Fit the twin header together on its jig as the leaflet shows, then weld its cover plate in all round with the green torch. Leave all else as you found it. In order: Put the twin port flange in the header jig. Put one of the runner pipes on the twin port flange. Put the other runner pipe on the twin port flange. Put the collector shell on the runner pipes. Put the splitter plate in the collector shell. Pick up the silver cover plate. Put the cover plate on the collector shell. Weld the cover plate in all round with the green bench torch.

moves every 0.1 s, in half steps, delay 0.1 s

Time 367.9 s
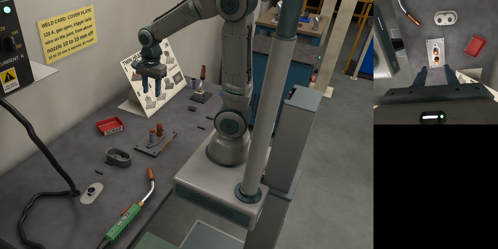C535 R474656522500600500412500547044e539554482

hold
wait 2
B500500497
B500500492
B501500483
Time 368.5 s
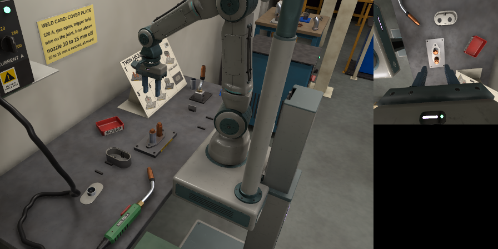C535 R474656522500600500412500547044e539554482

B501500475
R502500502 B501500468
B501500462
B502500455
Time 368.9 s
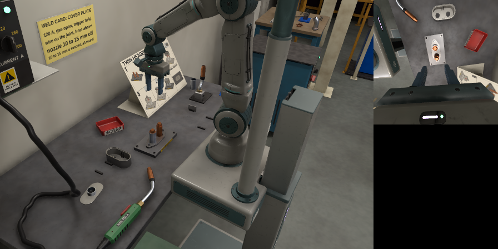C535 R478656528500600500415500553044e540554483

B502500449
B502500444
B502500439
B502500433
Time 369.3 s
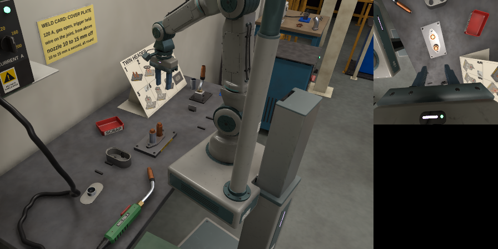C535 R486656540500600500423500564044e541554487

B502500428
B503500424
B503500421
R502500502 B503500418
